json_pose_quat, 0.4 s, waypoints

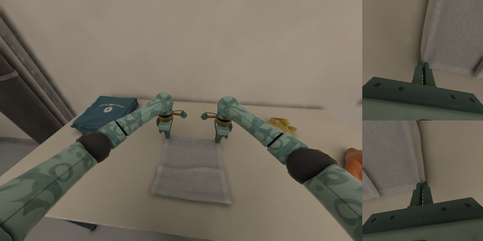R 599 -124 862, 0 0 -100, 100 1 0, 4. L 598 133 863, 0 -1 -100, -100 0 0, 4. Base. Head 7 40. Camera 168 10 1340, 76 9 -64, 12 -99 0
{"right": {"position": [0.599, -0.124, 0.862], "rotation": [0.001, 0.704, 0.711, 0.002], "gripper": 0.004}, "left": {"position": [0.598, 0.133, 0.863], "rotation": [0.002, 0.709, -0.705, 0.004], "gripper": 0.004}, "base": [0.000, 0.000, 0.000], "head": [0.122, 0.699]}

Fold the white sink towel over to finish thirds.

{"right": {"position": [0.571, -0.125, 0.897], "rotation": [0.004, 0.704, 0.711, 0.006], "gripper": 0.001}, "left": {"position": [0.569, 0.133, 0.900], "rotation": [-0.004, 0.709, -0.705, 0.006], "gripper": 0.001}, "head": [0.125, 0.699]}
